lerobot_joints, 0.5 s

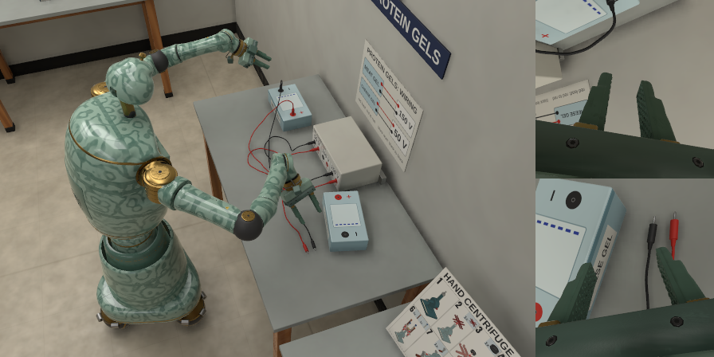R joints 99 67 -91 108 96 -129 -2, 527 -480 99, 16 -63 -76, -98 -3 -18, 62. L joints 94 35 -63 71 87 -60 -8, 781 195 220, 73 -39 -57, 65 65 39, 27. Torso joints 205. Base. Camera -131 -1267 1495, 34 55 -76, 84 -54 -1
{"right_j1.pos": 99.2, "right_j2.pos": 66.6, "right_j3.pos": -91.4, "right_j4.pos": 107.7, "right_j5.pos": 96.4, "right_j6.pos": -129.3, "right_j7.pos": -2.5, "right_grip.pos": 57, "left_j1.pos": 93.7, "left_j2.pos": 34.9, "left_j3.pos": -62.7, "left_j4.pos": 71.2, "left_j5.pos": 86.5, "left_j6.pos": -59.8, "left_j7.pos": -8.1, "left_grip.pos": 25, "t1.pos": 205.1, "forward.pos": 0.0, "left.pos": 0.0, "turn_left.pos": 0.0}

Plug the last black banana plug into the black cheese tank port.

{"right_j1.pos": 94.9, "right_j2.pos": 68.4, "right_j3.pos": -92.3, "right_j4.pos": 102.7, "right_j5.pos": 94.8, "right_j6.pos": -126.3, "right_j7.pos": -13.6, "right_grip.pos": 57, "left_j1.pos": 93.6, "left_j2.pos": 35.0, "left_j3.pos": -62.7, "left_j4.pos": 71.3, "left_j5.pos": 86.5, "left_j6.pos": -59.7, "left_j7.pos": -8.2, "left_grip.pos": 25, "t1.pos": 205.1, "forward.pos": 0.0, "left.pos": -0.1, "turn_left.pos": 0.0}
